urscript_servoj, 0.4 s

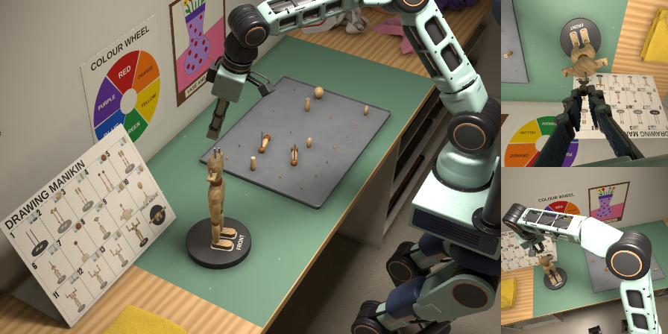R joints -1 33 55 77 -36 71 37, 528 335 378, 26 8 -96, -34 94 -1, 13. Torso joints 331. Base. Camera -173 1364 1339, 38 -65 -65, -86 -51 0
servoj([-0.0224, 0.5702, 0.9582, 1.3494, -0.6358, 1.2325, 0.6507])
rq_move(232)
set_torso([0.331])
set_base([0.000, 0.000, 0.0000])

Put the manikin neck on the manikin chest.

servoj([-0.0294, 0.5760, 0.9526, 1.3772, -0.6431, 1.1935, 0.6630])
rq_move(254)
